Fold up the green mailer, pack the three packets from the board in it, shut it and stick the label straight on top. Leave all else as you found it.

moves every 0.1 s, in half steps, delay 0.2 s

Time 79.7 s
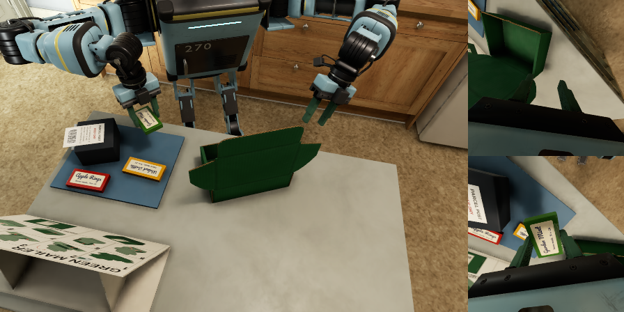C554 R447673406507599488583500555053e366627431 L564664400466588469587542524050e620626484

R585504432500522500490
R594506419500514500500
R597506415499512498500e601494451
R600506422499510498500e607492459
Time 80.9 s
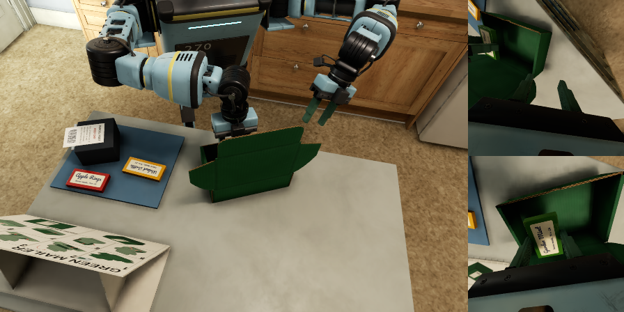C554 R513678383503599486597500526053e432623407 L564663400466588469587542524050e620626484

R546598507
R515606499
R502586499e505544497
R498556501e504524498
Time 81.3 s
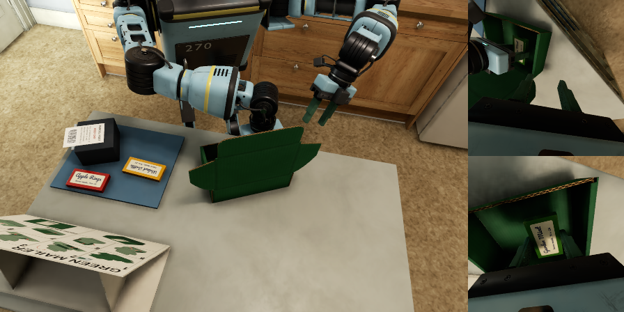C554 R529691386503599486597501526053e451631410 L564664400465588469587543524050e620626484

R500524500
R500504500
hold
hold
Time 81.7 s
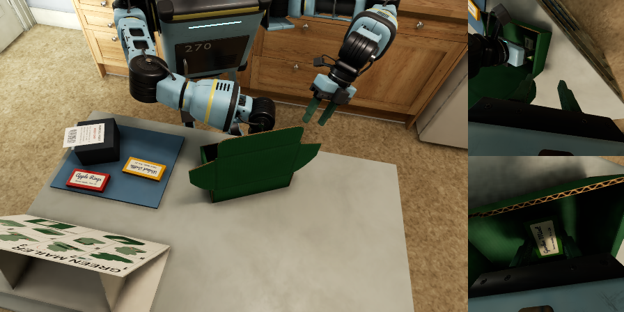C554 R529704385504599486596500526053e452637410 L564663400466588468587542524050e620626484

R500500500501500502525
hold
hold
hold
hold
